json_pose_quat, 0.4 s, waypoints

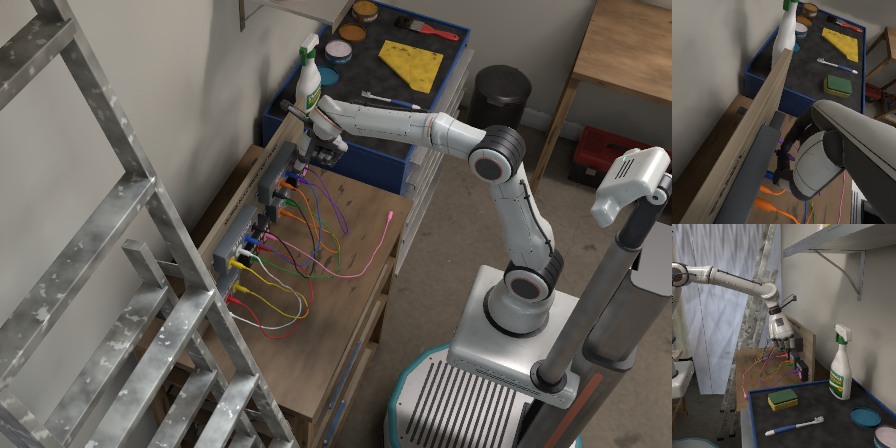R 722 -105 191, 30 33 -90, -2 -94 -35, 0, tips 24 52 154, 26 78 157, 9 64 89, -15 61 79, -31 60 72. Base. Camera 177 1174 1737, 20 -58 -79, -92 -38 5
{"arm": {"position": [0.722, -0.105, 0.191], "rotation": [0.174, -0.973, 0.038, -0.147], "gripper": 0.000, "thumb": [0.024, 0.052, 0.154], "index": [0.026, 0.078, 0.157], "middle": [0.009, 0.064, 0.089], "ring": [-0.015, 0.061, 0.079], "little": [-0.031, 0.060, 0.072]}, "base": [0.000, 0.000, 0.000]}

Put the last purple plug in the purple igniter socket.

{"arm": {"position": [0.724, -0.104, 0.193], "thumb": [0.029, 0.081, 0.138], "index": [0.033, 0.050, 0.137], "ring": [-0.015, 0.061, 0.080], "little": [-0.030, 0.059, 0.073]}}
